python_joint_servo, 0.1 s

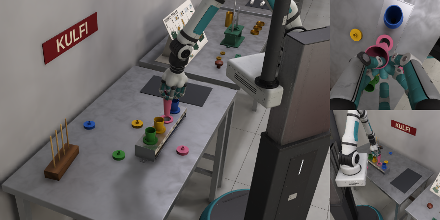R joints -72 28 122 -23 28 -92, 241 423 193, 19 1 -98, -98 -9 -20, 0, tips 0 -12 144, 14 -1 145, 3 2 139, -4 2 139, -15 -2 145. Torso joints 811. Base. Camera -1091 1148 1123, 74 -39 -55, -44 -90 4
arm.servo_j([-1.264, 0.489, 2.127, -0.400, 0.482, -1.614])
arm.gripper.move(0.000)
arm.move_thumb(0.000, -0.012, 0.144)
arm.move_index(0.014, -0.001, 0.145)
arm.move_middle(0.003, 0.002, 0.139)
arm.move_ring(-0.004, 0.002, 0.139)
arm.move_little(-0.015, -0.002, 0.145)
torso.move(0.811)
base.move(0.000, 0.000, 0.000)

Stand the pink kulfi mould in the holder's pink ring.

arm.servo_j([-1.275, 0.536, 2.113, -0.465, 0.464, -1.542])
arm.move_thumb(0.000, -0.003, 0.138)
arm.move_index(-0.003, 0.001, 0.134)
arm.move_middle(-0.001, -0.002, 0.135)
arm.move_ring(0.002, -0.003, 0.135)
arm.move_little(0.003, 0.001, 0.134)
